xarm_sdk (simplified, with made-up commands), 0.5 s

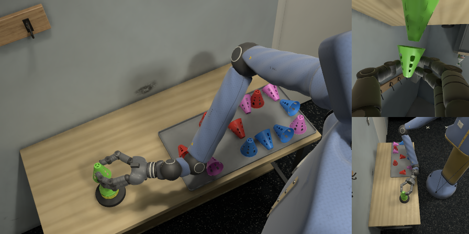R 822 64 191, 86 50 -10, -50 86 -7, 38, tips 0 -34 176, 15 32 178, -15 22 178. Base. Camera 56 487 1570, 39 -45 -80, -82 -57 -8
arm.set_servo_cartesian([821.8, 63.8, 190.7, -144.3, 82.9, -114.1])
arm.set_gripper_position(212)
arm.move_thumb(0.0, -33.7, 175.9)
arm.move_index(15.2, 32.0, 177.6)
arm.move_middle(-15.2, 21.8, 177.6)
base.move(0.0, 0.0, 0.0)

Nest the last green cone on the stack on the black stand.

arm.set_servo_cartesian([816.5, 63.0, 161.1, -144.1, 82.8, -113.9])
arm.set_gripper_position(132)
arm.move_thumb(0.0, -26.0, 173.8)
arm.move_index(15.2, 25.3, 175.9)
arm.move_middle(-15.2, 15.3, 175.8)
